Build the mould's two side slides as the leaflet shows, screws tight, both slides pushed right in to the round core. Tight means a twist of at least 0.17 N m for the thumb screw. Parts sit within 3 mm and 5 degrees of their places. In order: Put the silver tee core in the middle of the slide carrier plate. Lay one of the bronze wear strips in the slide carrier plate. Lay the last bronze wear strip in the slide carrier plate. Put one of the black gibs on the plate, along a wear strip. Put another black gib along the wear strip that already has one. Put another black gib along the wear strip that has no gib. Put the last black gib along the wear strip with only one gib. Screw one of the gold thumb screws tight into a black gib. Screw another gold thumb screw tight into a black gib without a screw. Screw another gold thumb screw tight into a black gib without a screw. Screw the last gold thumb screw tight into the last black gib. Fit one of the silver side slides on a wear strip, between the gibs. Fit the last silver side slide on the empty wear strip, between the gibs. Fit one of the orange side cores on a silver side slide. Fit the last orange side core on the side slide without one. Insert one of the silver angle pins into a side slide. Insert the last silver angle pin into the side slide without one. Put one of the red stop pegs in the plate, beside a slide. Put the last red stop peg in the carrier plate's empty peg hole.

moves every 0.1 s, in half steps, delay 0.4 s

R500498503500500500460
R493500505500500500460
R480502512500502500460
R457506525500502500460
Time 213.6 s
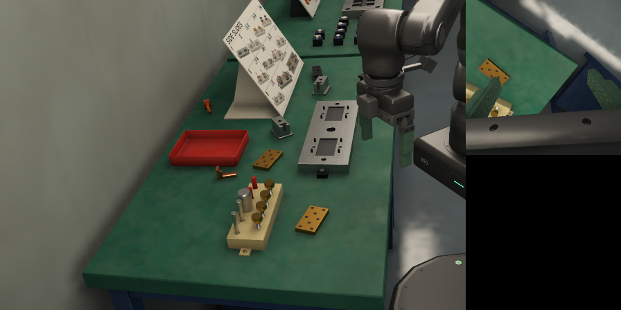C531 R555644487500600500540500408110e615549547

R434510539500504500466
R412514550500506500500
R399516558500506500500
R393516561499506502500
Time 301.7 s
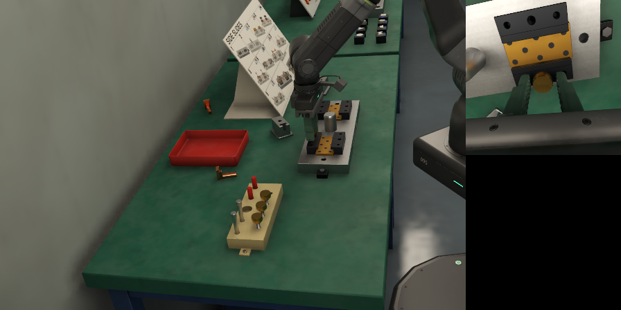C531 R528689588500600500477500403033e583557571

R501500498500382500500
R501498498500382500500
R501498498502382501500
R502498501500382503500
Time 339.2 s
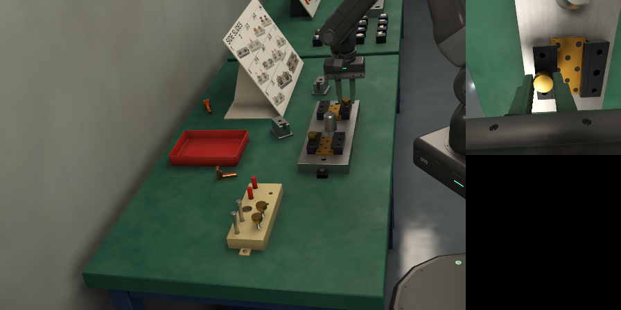C531 R557689630500600500406500533024e594555591

R500500497500618500500
R500500497500610500500
R498500499500568500500
R498500499500524500500
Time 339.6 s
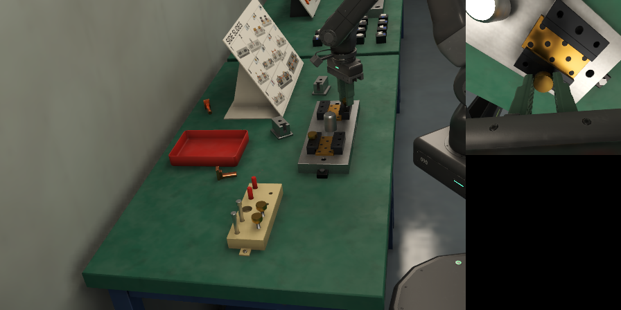C531 R557689630500600500466500594024e594555591

hold
hold
R498500499500498500514
R498500499500498500509
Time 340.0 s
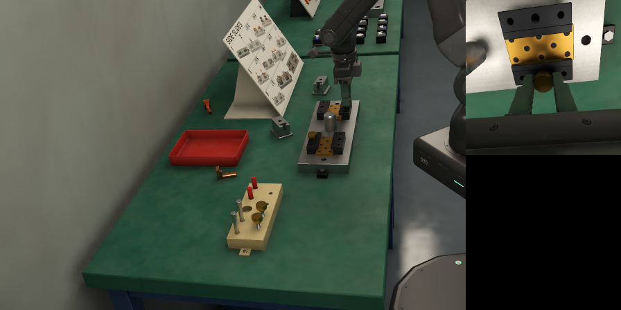C531 R557689630500600500529500596024e594555591

hold
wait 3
R502498497500492500500
R502498497500454500500
R501498498500414500500
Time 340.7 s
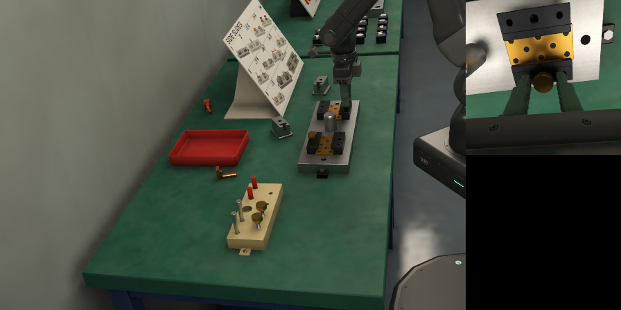C531 R557689630500600500529500596038e594555591

R501498498500394500500
R501498498500390500500
R501498498500390500500
R501500498500390500500
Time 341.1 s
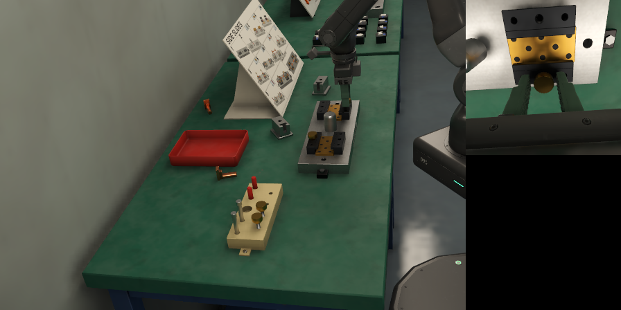C531 R557689630500600500515500599033e594555591

R501500498500390500500
R501500498500392500500
R501498498500392500500
R501498498500390500500
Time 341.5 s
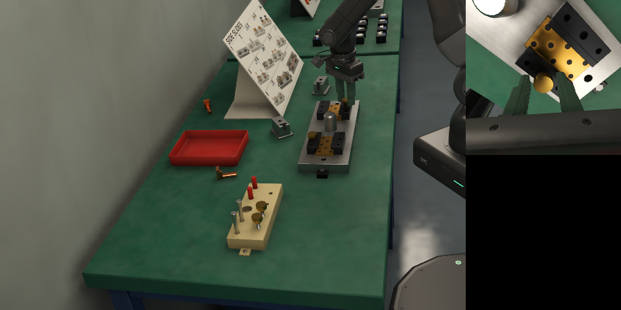C531 R557689630500600500438500579033e594555591

R501498498500390500500
R501500498500390500500
R501500498500390500500
R501500498500390500500
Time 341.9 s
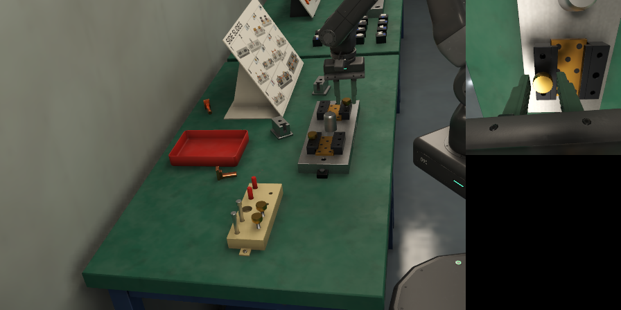C531 R557689630500600500400500508033e594555591

R501498498500390500500
R501498498500392500500
R501498498500392500500
R501500498500390500500
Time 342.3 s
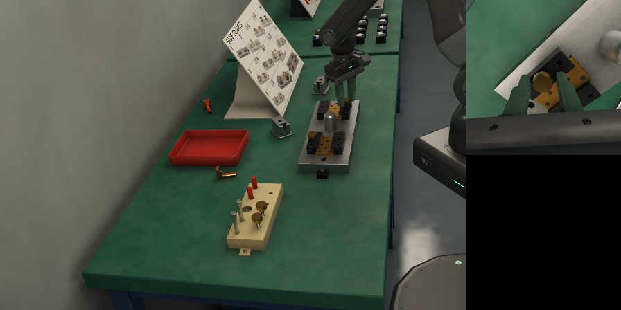C531 R557689630500600500427500431033e594555591

R501500498500390500500
R501498498502390501500
R501498498502390501500
R501500498500390500500
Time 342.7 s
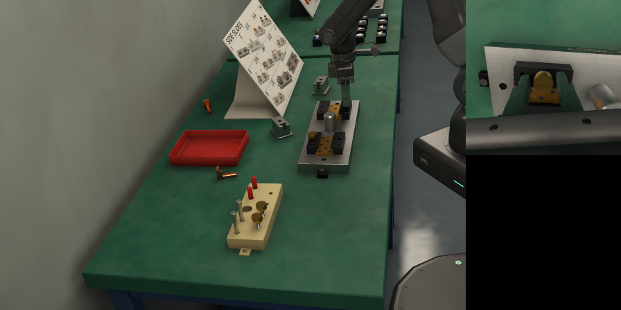C531 R557689630500600500501500400033e594555591

R501500498500390500500
R501498498500392500500
R501498498500392500500
R500500497502390501500
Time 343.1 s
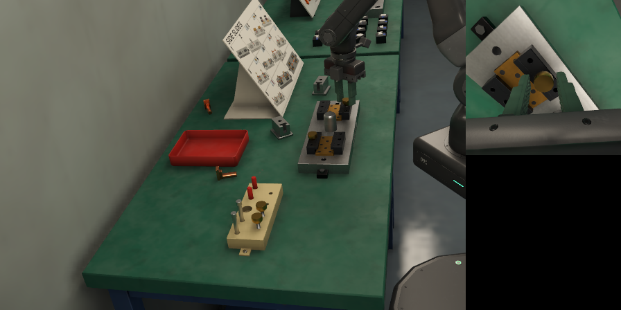C531 R557689630500600500575500434033e594555591

R501500498502390501500
R501498498500398500467
R501498498500436500500
R501500498500478500500
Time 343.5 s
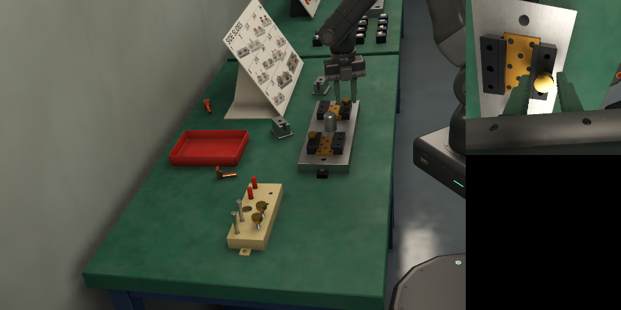C531 R557689630500600500600500510033e594555591

hold
R500500497500508500500
R500500497500550500500
R500500497500594500500
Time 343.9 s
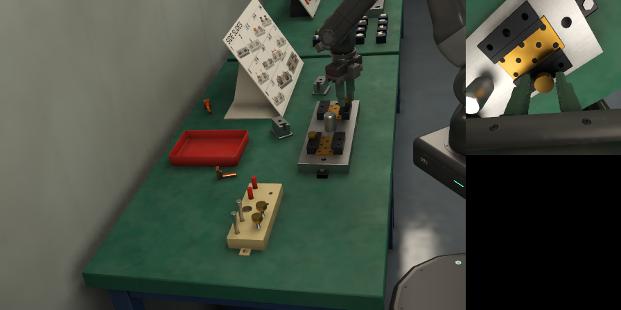C531 R557689630500600500570500571024e594555591

R500500497500614500500
R500500497500620500500
R500500497500620500500
R500500497500620500500
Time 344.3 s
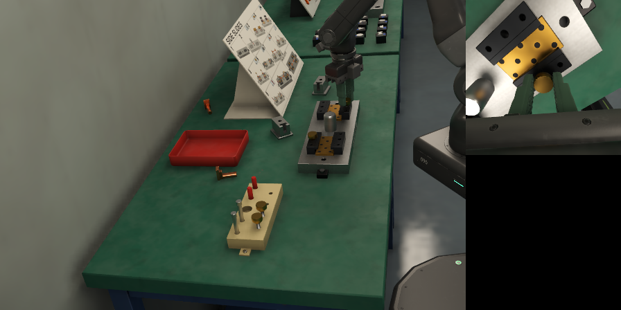C531 R557689630500600500580500560024e594555591

R500500497500620500500
R500500497500620500500
R500500497500620500500
R498500496500620500500
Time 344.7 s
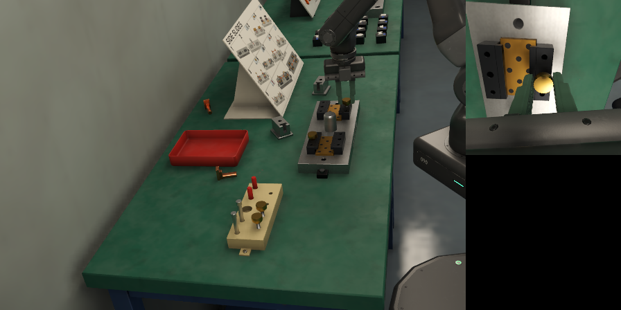C531 R557689630500600500598500478024e594555591

R498500496500620500500
R498500499500620500500
R498500499500618500500
R498500499500618500500
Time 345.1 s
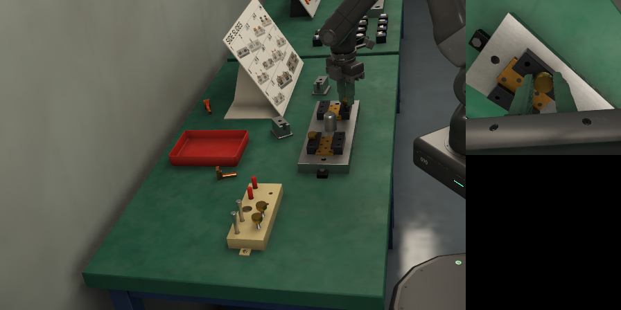C531 R557689630500600500544500410024e594555591

R498500499500620500500
R498500499500620500500
R498500499500620500500
R498500499500620500500
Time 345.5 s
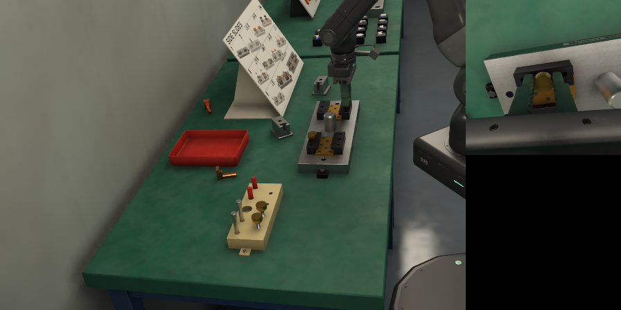C531 R557689630500600500458500409024e594555591

R498500499500620500500
R500500500500620500500
R500500500500618500500
R500500500500618500500
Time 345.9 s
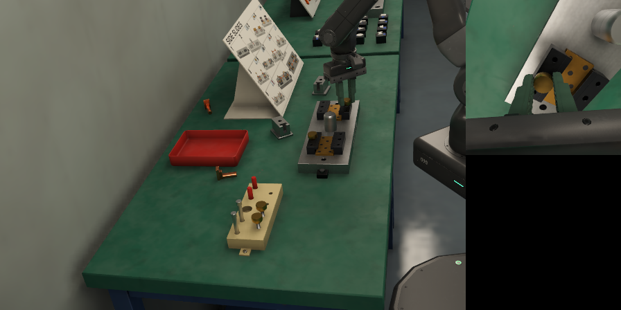C531 R557689630500600500403500476024e594555591

R501500498500618500500
R501500498500618500500
R501500498500618500500
R501500498500610500500
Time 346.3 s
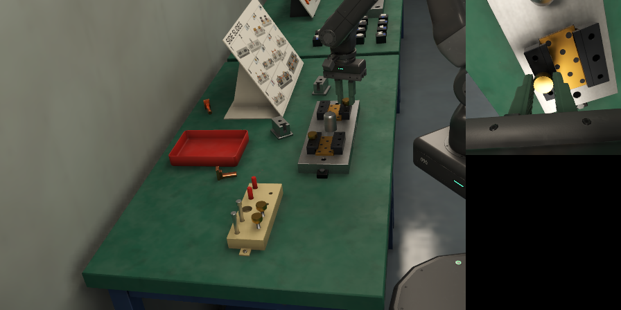C531 R557689630500600500421500561024e594555591

R501500498500568500500
R501500498500524500500
hold
hold
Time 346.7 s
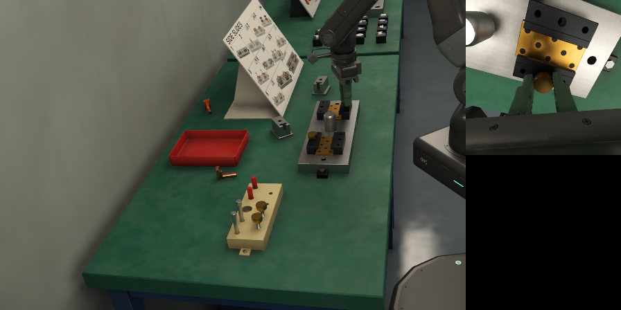C531 R557689630500600500497500600024e593555591

R501500498500500500515
R501500498500500500510
hold
hold
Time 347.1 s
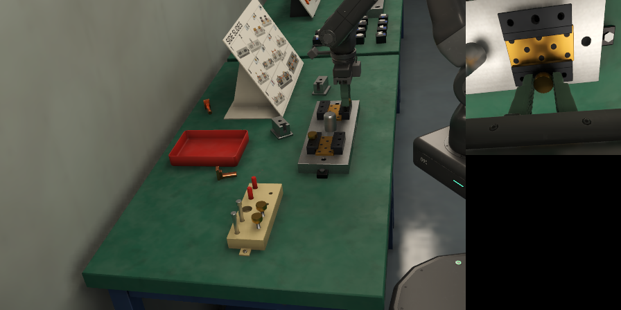C531 R557689630500600500528500596024e593555591

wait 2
R501498498500492500500
R501498498500450500500
R500498497500406500500
R500498497500386500500
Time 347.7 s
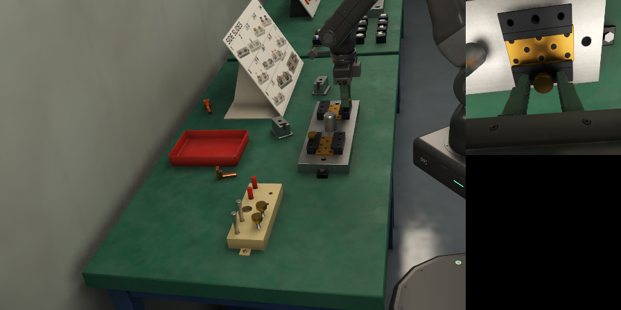C531 R557689630500600500528500596034e593555591

R501500498500384500500
R501500498500382500500
R501500498500382500500
R501498498500382500500
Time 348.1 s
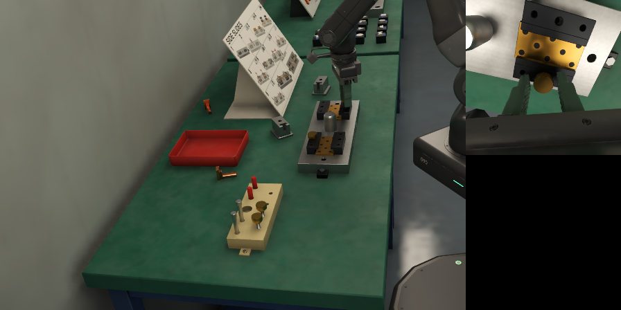C531 R557689630500600500481500598034e593555591

R501498498500382500500
R501498498500382500500
R501500498500382500500
R502500497500382500500
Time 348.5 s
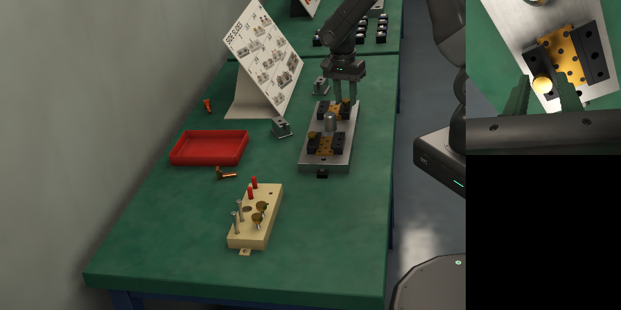C531 R557689630500600500412500547034e593555591

R502500497500384500500
R501498498500384500500
R501498498500382500500
R501498498500382500500
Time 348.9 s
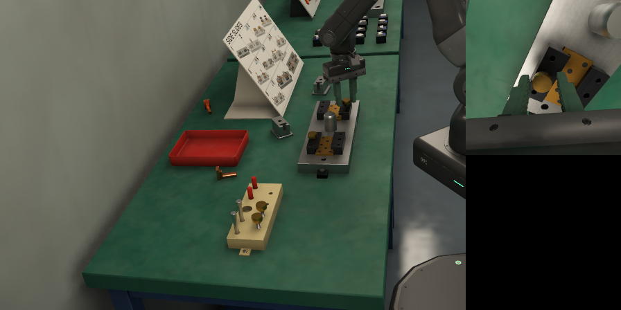C531 R557689630500600500408500460034e593555591

R501500498500382500500
R501500498500382500500
R501498498500382500500
R501498498500382500500
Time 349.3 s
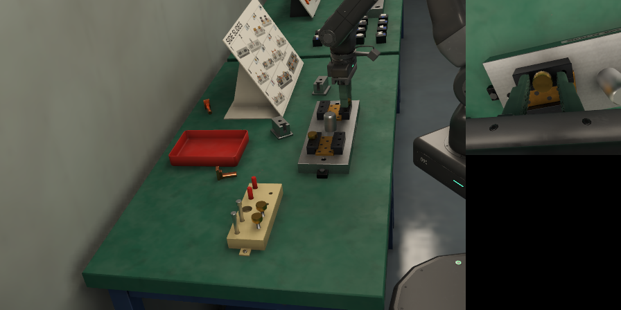C531 R557689630500600500473500404034e593555591

R501498498502382501500
R501500498502382501500
R501500498500382500500
R501500498500382500500
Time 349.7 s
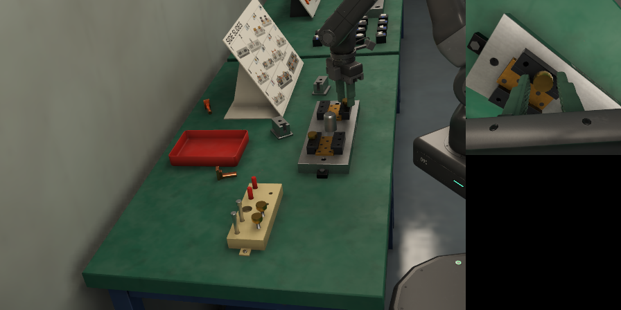C531 R557689630500600499558500419034e593555591

R501498498500382500500
R501498498500382500500
R501498498500392500467
R501500498502432501500
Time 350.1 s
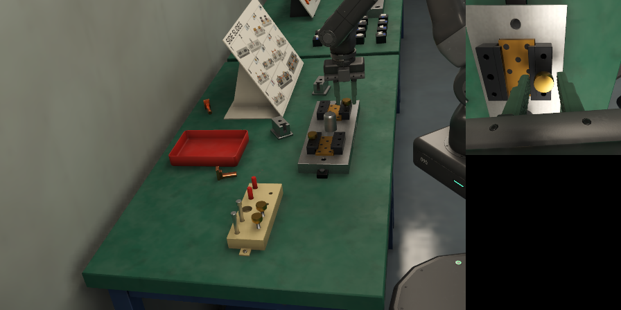C531 R557689630500600500600500494034e593555591

hold
R501498498500496500500
hold
hold
